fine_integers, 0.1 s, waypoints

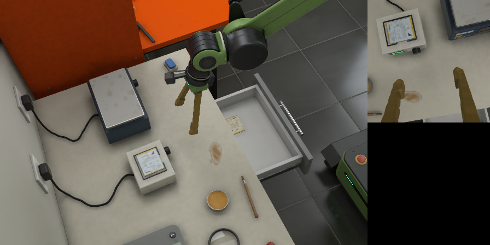R 954 -182 884, 26 1 -97, 0 -100 -1, 96. Camera 1169 536 1982, -15 -53 -83, -93 37 -7
95373,-18163,88420,-31056,46,-4110,9600

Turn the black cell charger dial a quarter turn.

95709,-17953,88000,-31050,52,-4124,9600
